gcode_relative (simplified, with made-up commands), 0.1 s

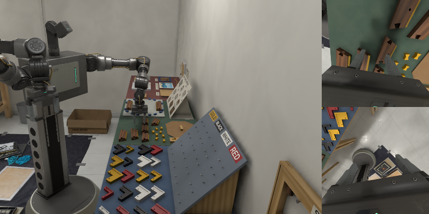R 450 -374 1172, 0 0 -100, 0 -100 0, 110. L 448 343 867, 0 0 -100, 79 62 0, 57. Base. Camera 1412 -1010 1643, -47 80 -37, 85 52 5

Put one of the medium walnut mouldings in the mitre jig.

T2 G91 G1 X5.0 Y-20.4 Z-1.3
